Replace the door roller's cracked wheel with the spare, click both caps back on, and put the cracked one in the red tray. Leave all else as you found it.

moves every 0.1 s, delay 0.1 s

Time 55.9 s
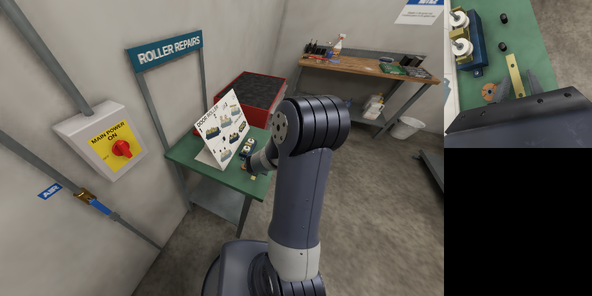C546 R550660370528581552589500454038e537538301

R496484503500497501500
R498489502500498500500
R499496501
hold
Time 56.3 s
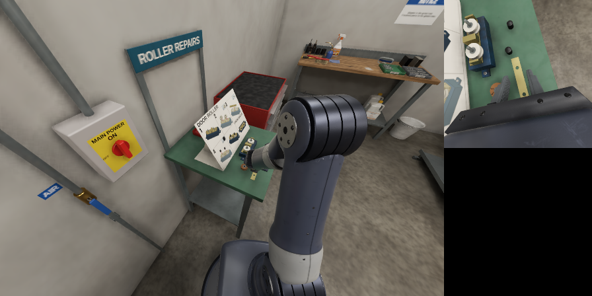C545 R548655371526581553590500456038e538536296

hold
hold
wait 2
R500509499
R500518500
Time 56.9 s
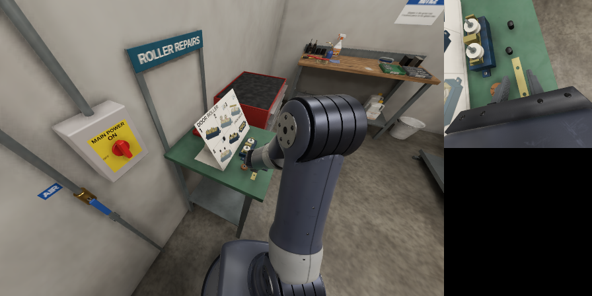C545 R548655371526581553590500456038e538536296

R500519501
R500515500
R500510499
R501506499
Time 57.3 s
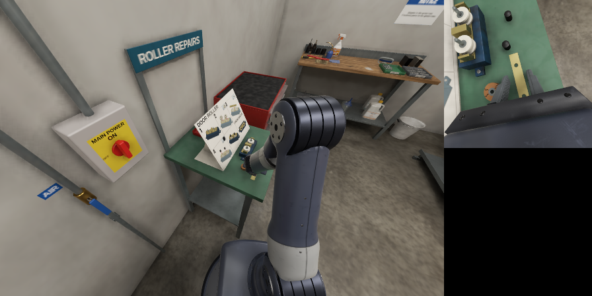C546 R548663371526581552590500456038e537540304

hold
hold
hold
R501500498
R501500497500499500462
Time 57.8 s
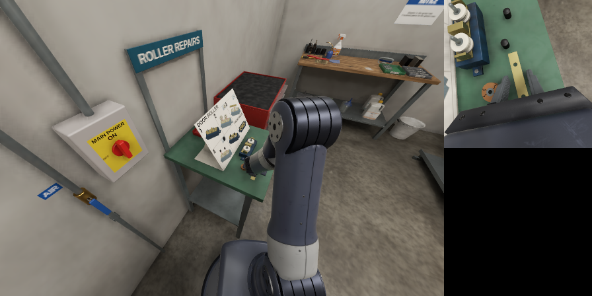C546 R548664371526581552590500456038e537540304

hold
R501499499
hold
hold
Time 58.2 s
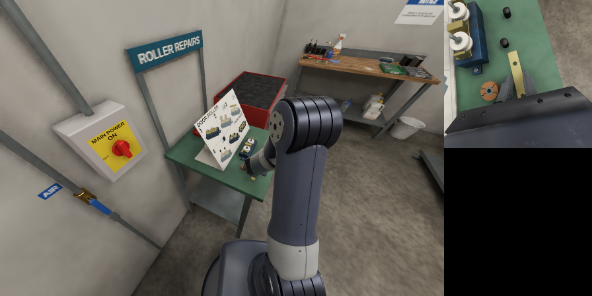C546 R548664371525581553590500457021e537540304

hold
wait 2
R500494499
R500489499
R500487499
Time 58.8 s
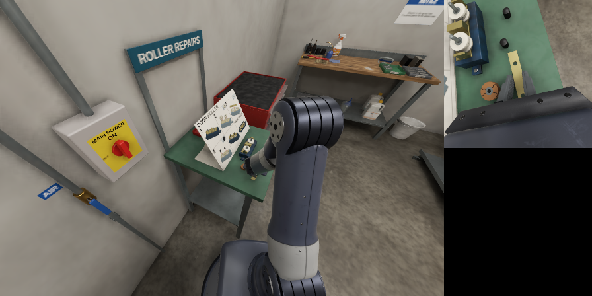C546 R548662371525581553590500457020e537539302

R501486500
R501482503
R500476506500501500500
R498468510
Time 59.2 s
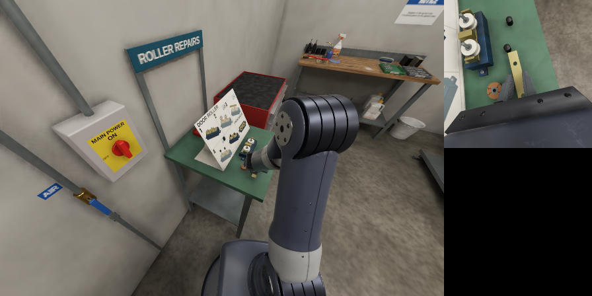C546 R549655372525581553590500457020e538535296

R497462516
R496473528
R494489540499501500500
R493498547499502500500
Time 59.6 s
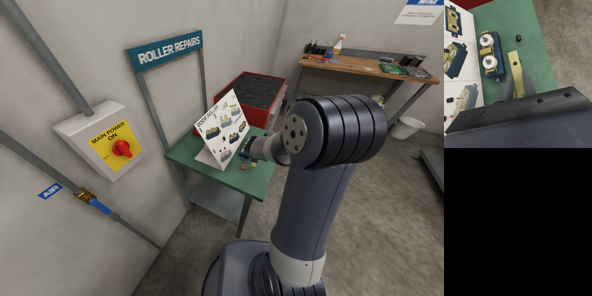C545 R547643382526581553590500456020e537535296

R493501547
R494502546501501500500
R495504543501501500500
R496506534501501500500
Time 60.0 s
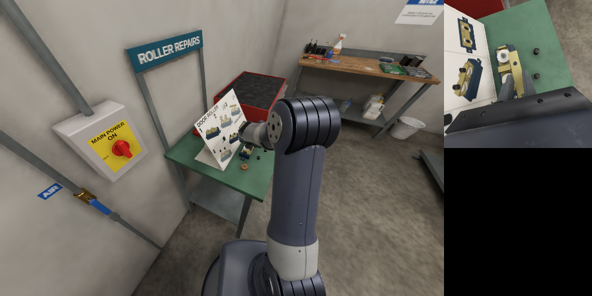C546 R544643400527581551589499454020e536541306

R497507523
R499503510
R500500502
hold
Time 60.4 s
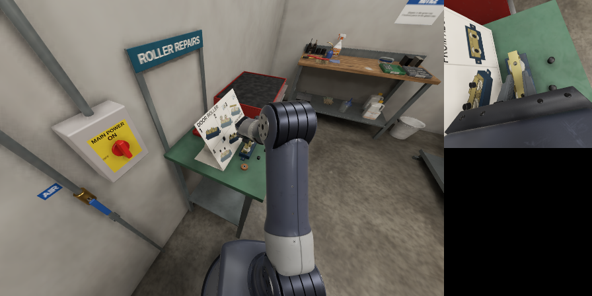C546 R543646411528581552589499453020e535548314

hold
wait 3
R500502498
R499505497
R500505497
